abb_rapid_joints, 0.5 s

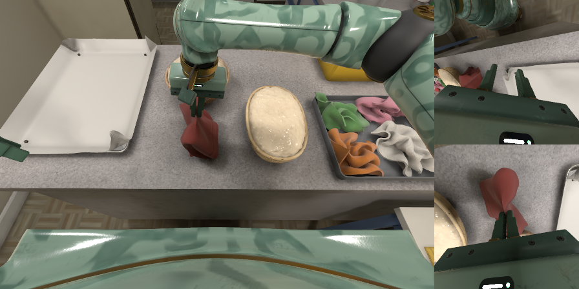R joints 92 8 -89 92 119 -100 112, 423 53 137, -1 13 -99, -4 99 13, 4. L joints 54 109 -49 131 145 -88 20, 276 372 203, 1 -35 -94, 47 83 -30, 40. Torso joints 380. Base. Head 0 60. Camera 118 0 499, 50 0 -87, 0 -100 0
T_ROB_R: MoveAbsJ [92.0,8.4,-89.2,92.1,119.0,-99.7,112.1], vmax, fine, tool0;
T_ROB_R: g_MoveTo 4.3;
T_ROB_L: MoveAbsJ [54.0,109.4,-48.9,131.3,144.9,-87.8,20.1], vmax, fine, tool0;
T_ROB_L: g_MoveTo 39.5;
Set_torso [379.5];
Set_base [0.0,0.0,0.0];
Set_head [0.1,60.1];

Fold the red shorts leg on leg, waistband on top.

T_ROB_R: MoveAbsJ [89.5,-0.1,-91.8,83.6,115.9,-98.8,111.7], vmax, fine, tool0;
T_ROB_R: g_MoveTo 1.0;
T_ROB_L: MoveAbsJ [54.0,109.4,-48.9,131.2,144.9,-87.8,20.0], vmax, fine, tool0;
Set_base [0.0,0.1,0.0];
